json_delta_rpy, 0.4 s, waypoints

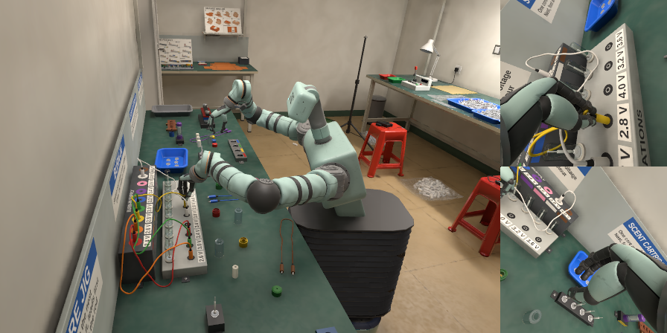R 559 -156 225, 0 0 -100, 98 17 0, 21, tips 13 22 105, 20 56 105, 6 56 105. L 648 153 77, 17 11 -98, -80 59 -7, 0, tips 11 -31 105, 21 -42 106, 5 -40 105. Base. Camera 423 1214 747, -1 -89 -45, -100 -2 5

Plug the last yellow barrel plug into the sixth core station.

{"right": {"position": {"x": -0.3, "y": -0.3, "z": -0.7}, "rotation": {"roll": 0.1, "pitch": 0.0, "yaw": 0.0}, "grip": 0.27, "thumb": {"thumb_x": 0.6, "thumb_y": -0.3, "thumb_z": -0.2}, "index": {"index_x": 0.5, "index_y": 0.6, "index_z": -0.2}, "middle": {"middle_x": 0.0, "middle_y": 0.4, "middle_z": 0.0}}, "left": {"position": {"x": -0.4, "y": -0.5, "z": 0.8}, "grip": 0.35, "thumb": {"thumb_x": 1.3, "thumb_y": 11.5, "thumb_z": -0.5}, "index": {"index_x": -0.9, "index_y": -17.3, "index_z": -0.7}, "middle": {"middle_x": -0.3, "middle_y": -19.6, "middle_z": 0.8}}, "base": {"forward": -0.1, "left": 0.1, "turn_left": 0.0}}
